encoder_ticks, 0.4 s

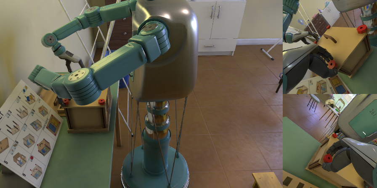R joints 81 15 -93 57 110 -102 -132, 450 -134 932, 0 0 -100, -100 10 0, 36, tips 15 22 124, 24 73 125, 6 73 125. L joints 76 40 -89 86 112 -61 -69, 451 134 932, 0 0 -100, 23 97 0, 35, tips 15 -22 124, 24 -72 125, 6 -72 125. Torso joints 368. Base. Camera 123 1048 1597, -3 -82 -57, -100 4 -1
2965,2221,988,2692,3296,885,545,36,15,22,124,24,73,125,6,73,125,2915,2505,1038,3030,3317,1359,1265,35,15,-22,124,24,-72,125,6,-72,125,368,0,0,2048

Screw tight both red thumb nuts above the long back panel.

2971,2188,972,2680,3254,840,435,27,15,26,124,24,68,125,6,69,125,2912,2521,1034,3057,3294,1395,1325,26,15,-26,124,24,-67,125,6,-67,125,368,0,0,2048
